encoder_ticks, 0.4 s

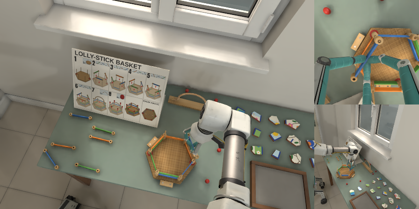R joints 60 47 -66 54 -106 80 53, 615 -405 113, -1 2 -100, -66 75 2, 0, tips 0 -7 198, 2 4 198, -5 4 198. Torso joints 456. Base. Camera 287 -320 972, 46 12 -88, 36 -93 6
2730,2585,1296,2661,840,2953,2647,0,0,-7,198,2,4,198,-5,4,198,456,0,0,2048

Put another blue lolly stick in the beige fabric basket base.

2710,2566,1295,2626,837,2922,2630,51,0,22,184,-32,-19,175,30,-18,176,456,0,0,2048
